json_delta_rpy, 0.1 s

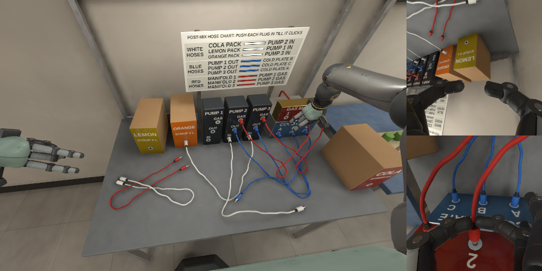R 655 -595 161, 19 -20 -96, -3 98 -21, 2, tips 0 -11 129, 23 76 145, 0 8 132, -23 77 145. L 493 386 331, 54 -39 -75, 58 82 -1, 26, tips 0 23 129, 23 -102 129, 0 -21 130, -23 -103 129. Base. Camera 133 -10 738, 66 -9 -75, -13 -99 0

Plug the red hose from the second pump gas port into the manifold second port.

{"right": {"position": {"x": 2.8, "y": 0.1, "z": 0.0}, "rotation": {"roll": 0.0, "pitch": -0.2, "yaw": -0.4}, "grip": 0.00}, "left": {"grip": 0.21}}
